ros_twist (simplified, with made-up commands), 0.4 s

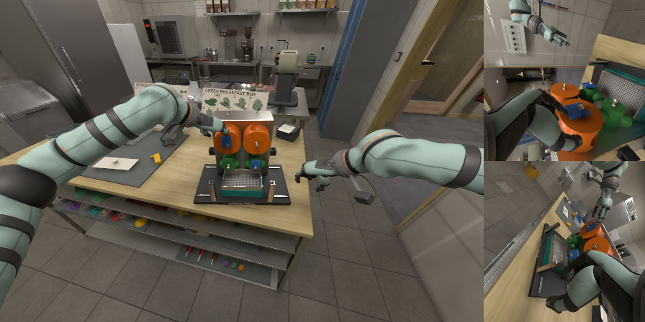R 483 -178 198, 20 -6 -98, 52 85 6, 29, tips 12 11 105, 13 68 106, 5 37 62. L 618 99 281, 65 -1 -76, -2 100 -2, 29, tips 12 -11 104, 13 -68 106, 5 -37 62. Base. Camera 156 3 547, 78 3 -63, 3 -100 0

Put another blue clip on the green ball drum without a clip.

right_twist: {linear: {x: -0.005, y: 0.000, z: 0.003}, angular: {x: 0.00, y: 0.00, z: 0.00}}
right_gripper: {position: 0.028}
right_thumb: {thumb_x: 0.000, thumb_y: 0.000, thumb_z: 0.000}
right_index: {index_x: 0.000, index_y: 0.000, index_z: 0.000}
right_middle: {middle_x: 0.000, middle_y: 0.000, middle_z: 0.000}
left_twist: {linear: {x: -0.140, y: 0.049, z: 0.044}, angular: {x: -0.12, y: 0.26, z: 0.32}}
left_gripper: {position: 0.028}
left_thumb: {thumb_x: 0.000, thumb_y: 0.000, thumb_z: 0.000}
left_index: {index_x: -0.008, index_y: -0.005, index_z: -0.002}
left_middle: {middle_x: 0.000, middle_y: 0.000, middle_z: 0.000}
cmd_vel: {linear: {x: 0.000, y: 0.000}, angular: {z: 0.000}}
